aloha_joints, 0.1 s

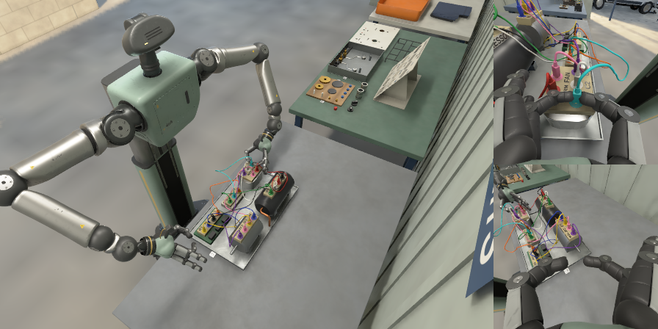R joints 34 103 -68 122 -7 30 148, 431 -321 253, 44 74 -50, 87 -50 4, 21, tips 0 -20 129, 23 101 131, 0 18 130, -23 101 131. L joints 46 76 -98 105 -16 42 116, 329 205 86, 0 -92 -38, -100 0 0, 6, tips 0 14 129, 23 -78 145, 0 -10 132, -23 -77 145. Torso joints 823. Base. Camera 905 -640 1247, -38 54 -75, 84 55 -4
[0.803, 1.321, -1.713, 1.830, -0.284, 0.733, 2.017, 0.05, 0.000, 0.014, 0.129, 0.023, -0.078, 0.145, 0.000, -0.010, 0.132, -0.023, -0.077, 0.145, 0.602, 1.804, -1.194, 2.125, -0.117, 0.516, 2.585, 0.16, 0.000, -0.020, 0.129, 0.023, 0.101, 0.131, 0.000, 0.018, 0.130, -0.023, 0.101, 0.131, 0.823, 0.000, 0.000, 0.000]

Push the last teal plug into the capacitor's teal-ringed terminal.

[0.786, 1.297, -1.718, 1.797, -0.266, 0.751, 2.013, 0.00, 0.000, -0.010, 0.112, 0.023, -0.079, 0.145, 0.000, 0.025, 0.100, -0.023, -0.078, 0.145, 0.603, 1.803, -1.190, 2.124, -0.121, 0.516, 2.588, 0.16, 0.000, -0.020, 0.129, 0.023, 0.103, 0.129, 0.000, 0.019, 0.130, -0.023, 0.103, 0.128, 0.821, 0.000, 0.000, 0.000]
